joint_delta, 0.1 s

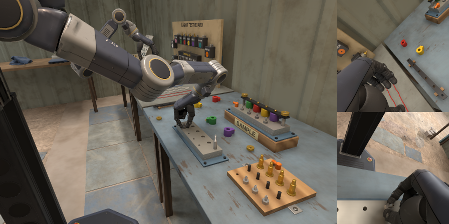R joints -4 59 -49 27 72 -101 -126, 476 -26 45, 0 0 -100, -86 50 0, 1, tips 15 34 124, 17 57 125, 7 44 72, -10 41 64, -21 39 58. L joints 70 46 -49 109 51 -96 -4, 439 346 250, 0 0 -100, -98 18 0, 39, tips 15 -20 124, 21 -75 125, 4 -74 125, -12 -75 122, -27 -77 109. Torso joints 636. Base. Camera 204 -688 425, 28 87 -41, 94 -33 -5

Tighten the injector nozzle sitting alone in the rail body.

R526478511548497514559499t502522492i503480491m500500497r500500497l501500497 L500500500501500499501500t500500500i500500500m500500500l500500500 B500500500
